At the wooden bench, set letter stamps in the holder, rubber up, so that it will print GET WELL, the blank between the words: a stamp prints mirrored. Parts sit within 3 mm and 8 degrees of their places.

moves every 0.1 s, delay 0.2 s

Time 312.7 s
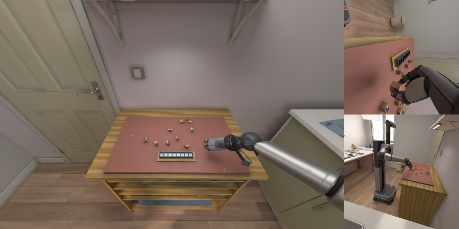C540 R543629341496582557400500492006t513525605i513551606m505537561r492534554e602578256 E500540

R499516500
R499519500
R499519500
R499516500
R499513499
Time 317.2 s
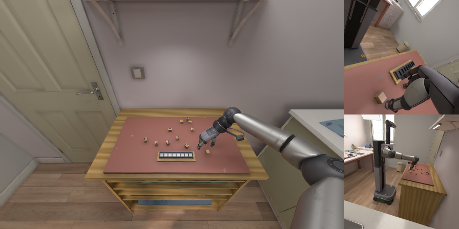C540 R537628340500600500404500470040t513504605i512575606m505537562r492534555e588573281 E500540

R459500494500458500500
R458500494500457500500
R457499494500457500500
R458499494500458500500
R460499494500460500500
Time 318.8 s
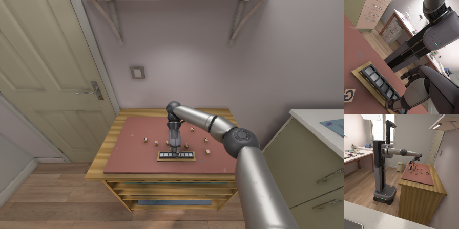C540 R502628336500600500499500400040t513504605i512575606m505537562r492534555e546573304 E500540

R499499499t500490499i505511499m499521536
Rt500488498i505512498m500541537
Rt500490498i505508498m501549524
Ri503504499m501533508
Rm501518501
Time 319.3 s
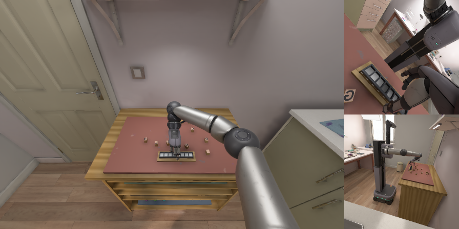C540 R502628336500600500499500400062t512495604i517585605m504553597r492534555e546573304 E500540

Rm500507500
hold
hold
hold
hold
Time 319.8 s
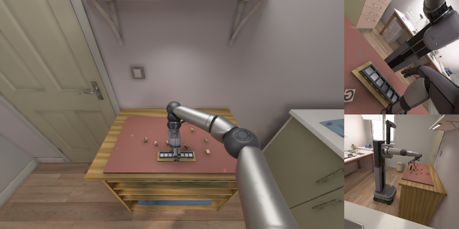C540 R502628336500600500499500400081t512489603i520589604m505589605r492534555e546573304 E500540

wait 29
R500506499t500509502i500493502m500496500
R500512499t500517502i500484502m500488500
R500517498t500516501i500485501
R499518499t500512500i500489500m500489500
R499518499t500510500i500491500m500488500
R499517499t500514500i500489500m500488500
R499514499t500513500i500489500m500488500
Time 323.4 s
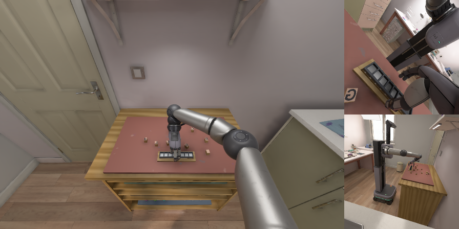C540 R502633335500600500499500400057t512506605i520573606m505578606r492534555e546575304 E500540

R499510499t500505500m500488500
Rt500504500i500494500m500494500
Rt500498500m500495500
Rt501509498i500495499m500497499
Rt502518495i499492498m500493497r500500498
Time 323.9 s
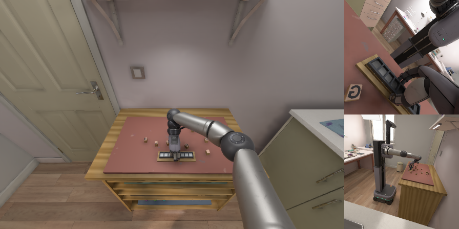C540 R502638335500600500499500400030t512518605i520561606m505561606r492534555e545578304 E500540

Rt502524492i499489497m500491496
R500500499t502521494i499490497m500492497r500500497
Rt502521494i499488497m500490497
Rt502520494r500500498
Rt502519494i499489497m500491497r500500498
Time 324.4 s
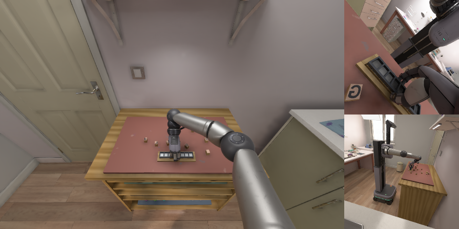C540 R502638335500600500499500400027t513520604i520559605m505559605r492534553e545578304 E500540

Rt501518495i499491498m500493498r500500498
Rt501516496r500500498
Rt501515496i499492498m499494498r500500498
Rr500500498
Rt501514497r500501498
hold
Rt501516496
hold
Rt502517496r499501499
Ri499491498
Rt502518495m500493498
hold
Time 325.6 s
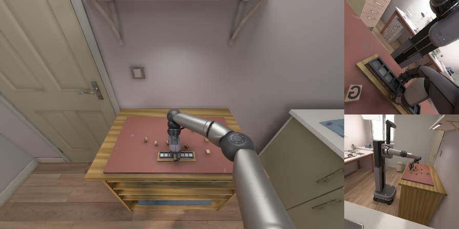C540 R502638335500600500499500400027t513519604i520558605m505559605r491536547e545578304 E500540

hold
hold
Rt502517496
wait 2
R500498499t501516496m500494498
R500497499
R500494499t501515496i499492498
R499490499
R499486499
R499482499
R499480499
